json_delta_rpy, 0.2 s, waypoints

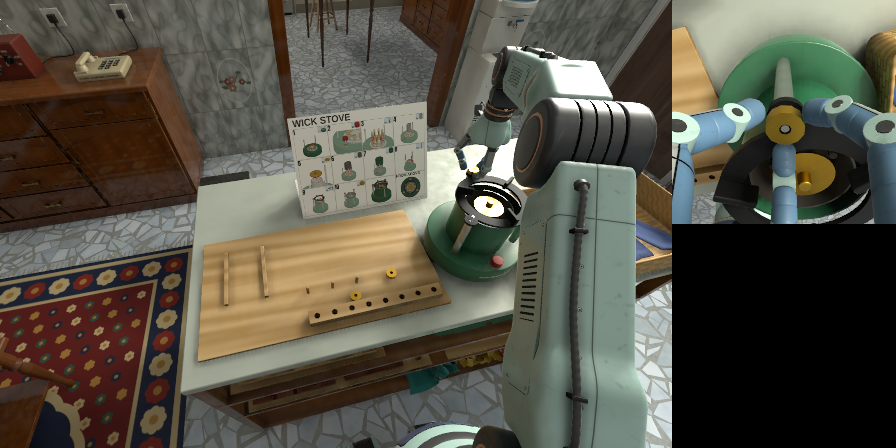R 575 -290 1028, -1 -1 -100, -66 -75 1, 31, tips 0 -24 146, 20 12 146, -21 12 147. Base. Head -12 50. Camera 47 194 1534, 63 -13 -77, -21 -98 0

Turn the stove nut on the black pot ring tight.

{"arm": {"position": {"x": 0.0, "y": -0.1, "z": 0.2}, "rotation": {"roll": 0.5, "pitch": -0.2, "yaw": 25.0}, "thumb": {"thumb_x": 0.0, "thumb_y": -0.1, "thumb_z": 0.0}, "index": {"index_x": -0.1, "index_y": -0.1, "index_z": -0.1}, "middle": {"middle_x": 0.0, "middle_y": 0.4, "middle_z": 0.0}}}
